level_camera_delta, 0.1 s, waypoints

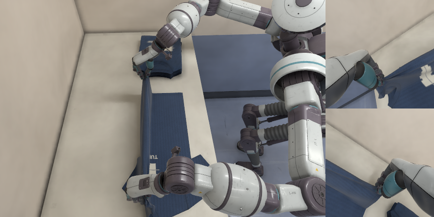R -95 866 876, -3 100 0, -100 -3 -5, 0, tips 21 45 154, 30 63 155, 7 61 154. L -70 868 275, -2 100 0, 100 2 5, 0, tips 21 -44 154, 30 -63 155, 6 -62 155. Base. Camera 1049, 0 79 61, 100 0 0

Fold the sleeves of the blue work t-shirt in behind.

R532465502500500499500t504533486i499476489m500490495 L532465502500500499500t504465486i498524489m501511494 B500500500
